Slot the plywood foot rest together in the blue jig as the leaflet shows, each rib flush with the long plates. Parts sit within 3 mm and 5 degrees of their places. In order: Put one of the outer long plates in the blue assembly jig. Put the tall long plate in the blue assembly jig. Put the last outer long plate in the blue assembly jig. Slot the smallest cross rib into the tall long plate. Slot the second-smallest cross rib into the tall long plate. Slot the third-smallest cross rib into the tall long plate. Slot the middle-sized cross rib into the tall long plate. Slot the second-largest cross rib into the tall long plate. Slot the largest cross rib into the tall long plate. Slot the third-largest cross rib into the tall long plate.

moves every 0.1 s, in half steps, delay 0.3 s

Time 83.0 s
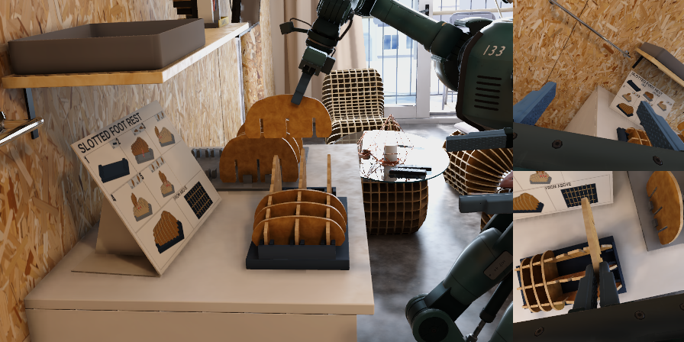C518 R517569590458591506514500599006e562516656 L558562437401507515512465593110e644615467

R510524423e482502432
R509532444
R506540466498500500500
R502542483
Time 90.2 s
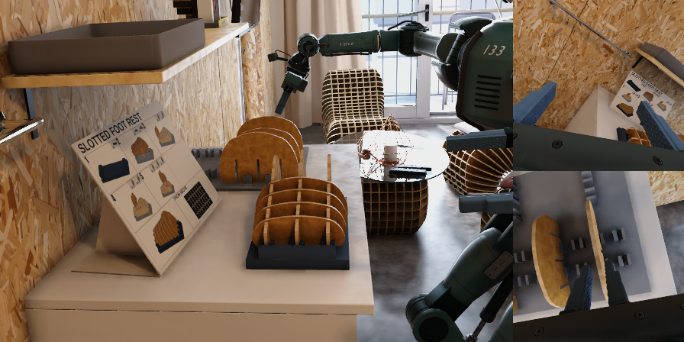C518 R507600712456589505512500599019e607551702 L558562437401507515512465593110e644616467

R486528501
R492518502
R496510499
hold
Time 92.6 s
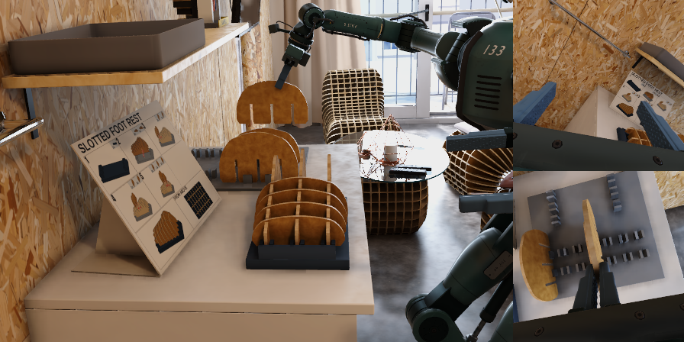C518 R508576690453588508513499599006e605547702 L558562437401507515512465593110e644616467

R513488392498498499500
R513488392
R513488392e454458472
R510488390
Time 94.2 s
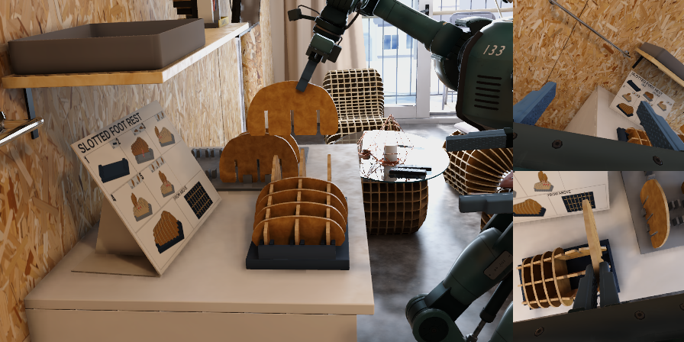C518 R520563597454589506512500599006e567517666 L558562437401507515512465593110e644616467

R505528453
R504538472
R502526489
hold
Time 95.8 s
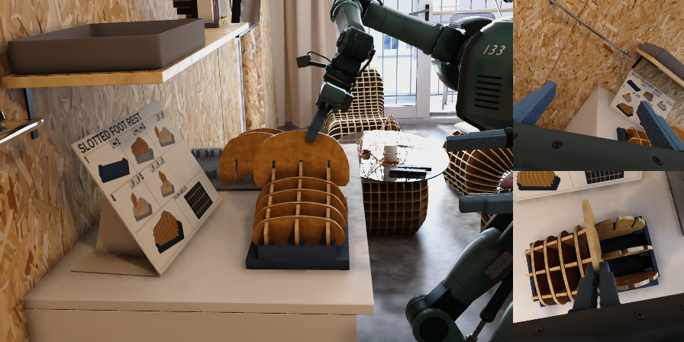C518 R522586574455589505512501599006e554522645 L558562437401507515512465593110e644615467

R500544500
R499552502
R499552502
R499544502
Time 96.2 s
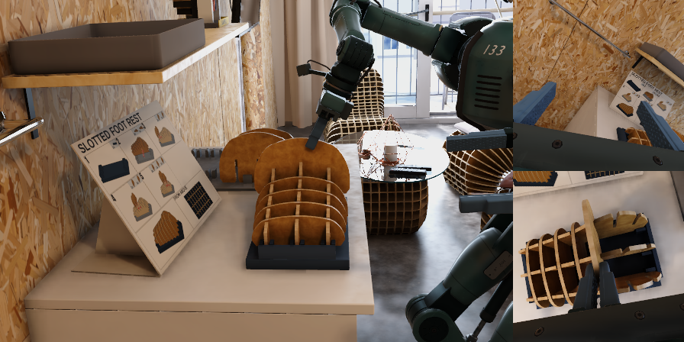C518 R522591574455589504512501599006e553524644 L559562437401507515512465593110e644615467

R500536502
R500522502
hold
hold
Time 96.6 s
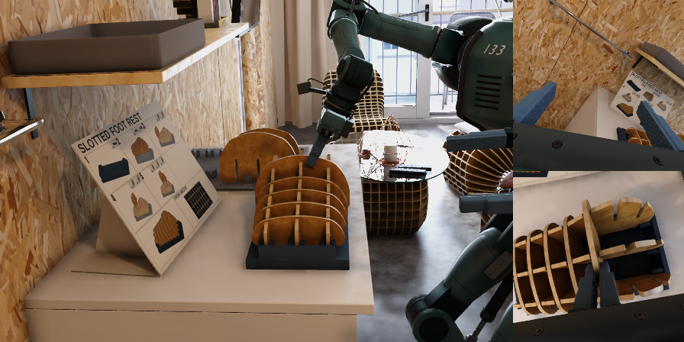C518 R522601574455589504512502599006e551528643 L558562437401507515512465593110e644615468

R500508502502500500512
hold
hold
hold
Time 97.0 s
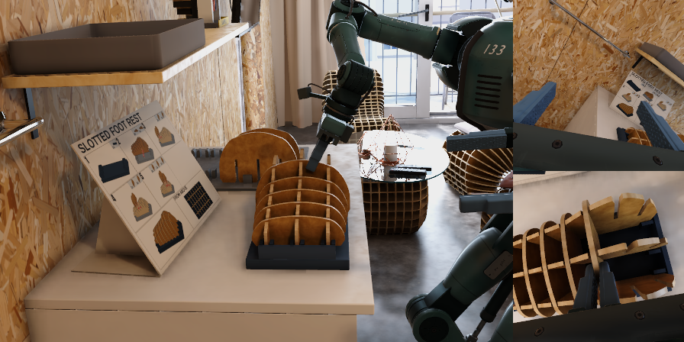C518 R522602574455589504512502599006e551529643 L559562437401507515512465593110e644615468

R498486500
R499464502
R498452509498500500500
R497452515
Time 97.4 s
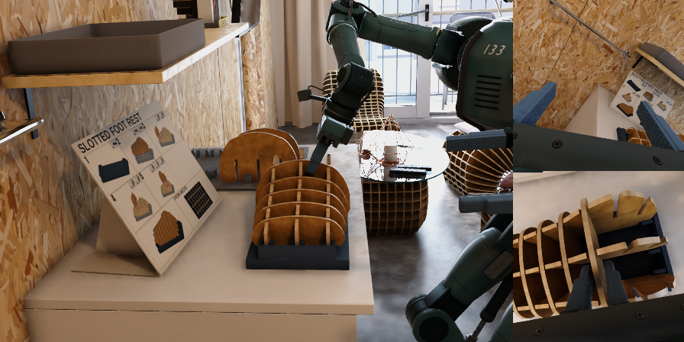C518 R522603574455589505512501599018e551530643 L558562437401507515512465593110e644615468

R493458531e521476534
R488466552
R484476570500500498500
R482488578
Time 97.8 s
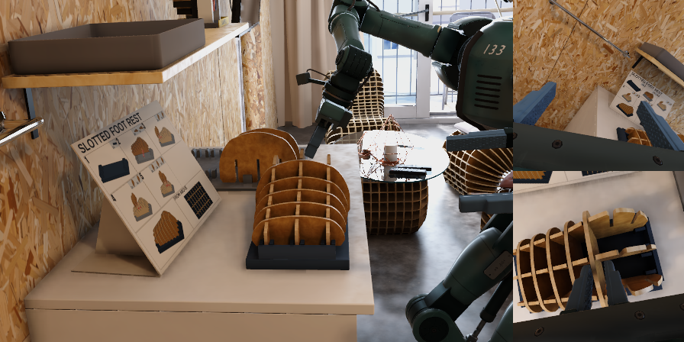C518 R521594577455589504512502599018e553526646 L558562437401507515512465593110e644615468

R478496586501500498500
R474504595501500498500
R469508602501500496500e543520576
R468512605e546522569
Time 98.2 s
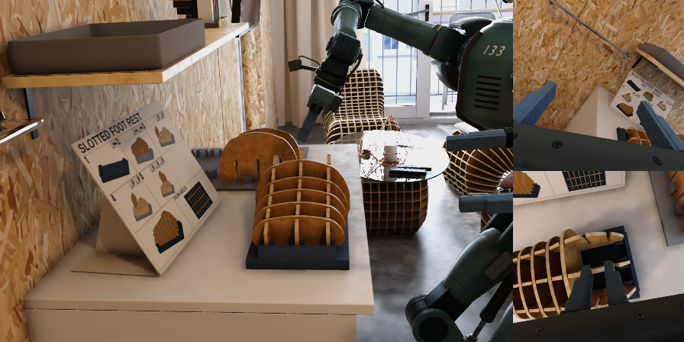C518 R518590592455589504512502599018e559525659 L558562437401507515512465593110e643616467

R467514603e546524563
R467516603501500498500
R467516603
R469516600500500498500
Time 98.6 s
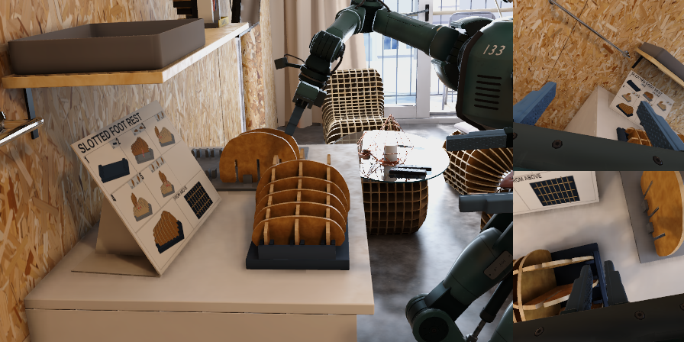C518 R510592616457590504512501599018e570531679 L558562437401507515512465593110e644615467

R471514593500500498500
R474512578
R478510563
R482506554502500500500e515506511
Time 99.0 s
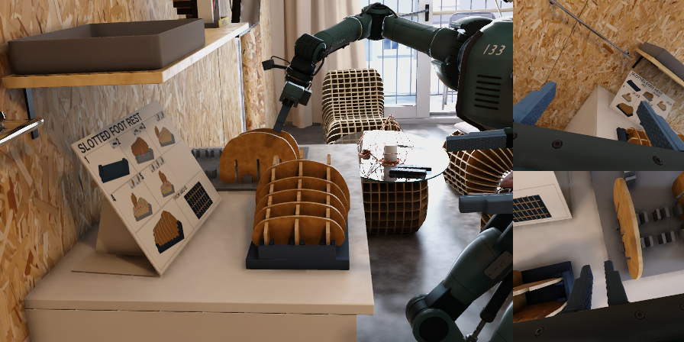C518 R504594635459591504512501599018e577536687 L558562437401507515512465593110e644615468

R489504540e510500506
hold
hold
R500500500
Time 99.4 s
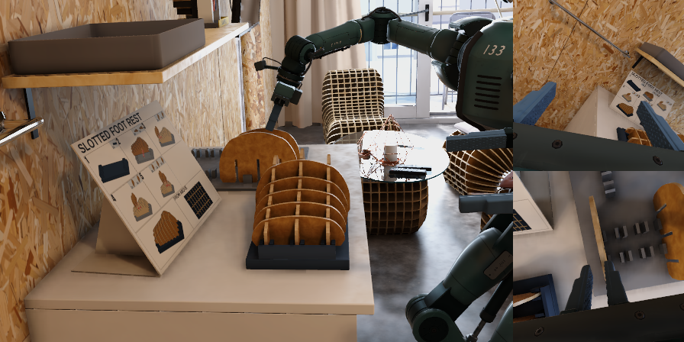C518 R500596649460591504512500599018e582539691 L558562437401507515512465593110e644615467

hold
R496508499500502498500
R489524498
R485532499
R488530501
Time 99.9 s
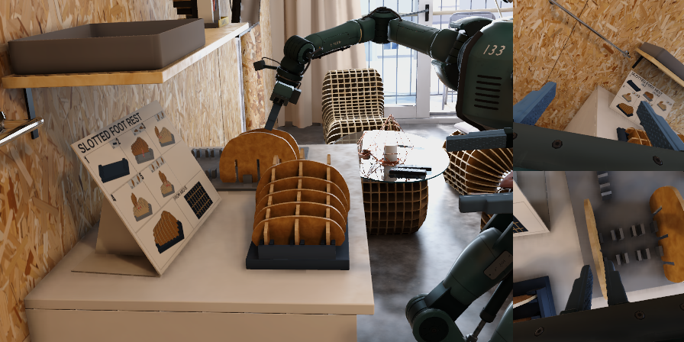C518 R500597650460591505512500599018e583539691 L558562437401507515512465593110e644615467

R490524500
R494514499
R498508500
hold
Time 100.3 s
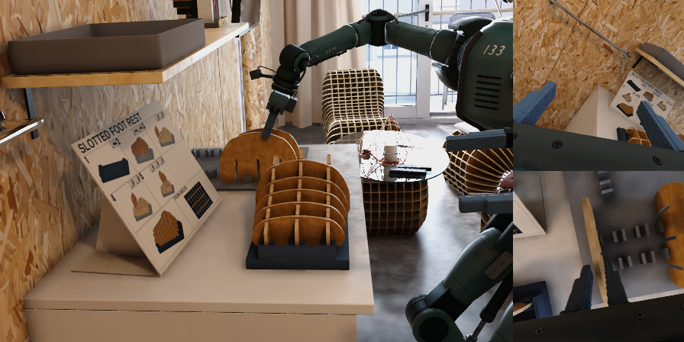C518 R497603650460592505513500599018e579540689 L558562437401507515512465593110e644615467

R500500500
R500498500498500500482
hold
R500500500500500500500
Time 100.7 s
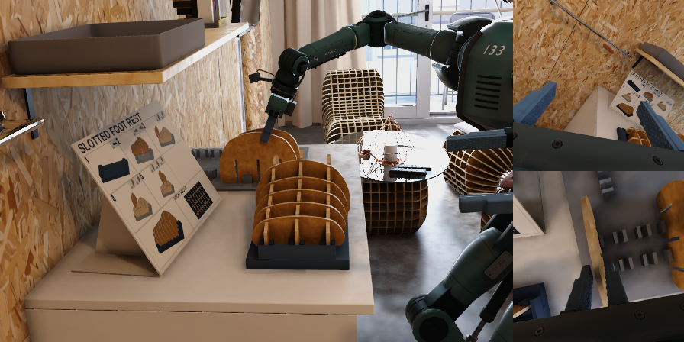C518 R496604650460592505513500599018e579541689 L558562437401507515512465593110e644615467

hold
R500498500
R500484500
R500468500
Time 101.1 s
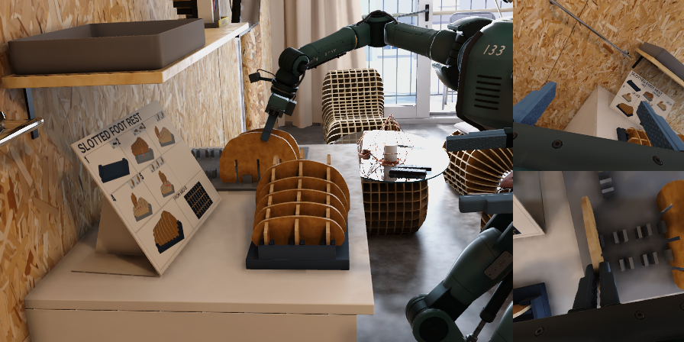C518 R496604650460592504513501599006e579541689 L558562437401507515512465593110e644615467

R498448500
R501436498
R507434480e501472494
R516438457
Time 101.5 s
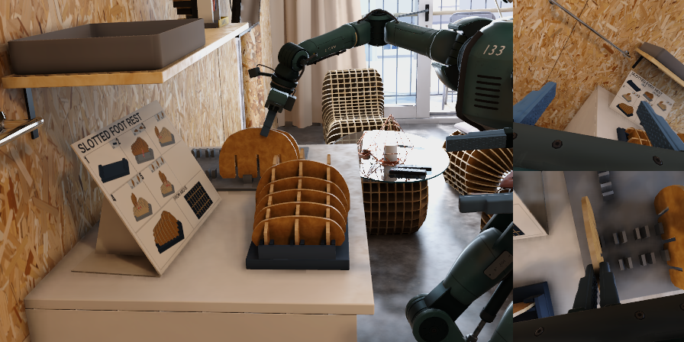C518 R496598650460592504512501599006e580539689 L558562437401507515512465593110e644615467

R526448436
R531454423
R533456416
R535454415e480462468
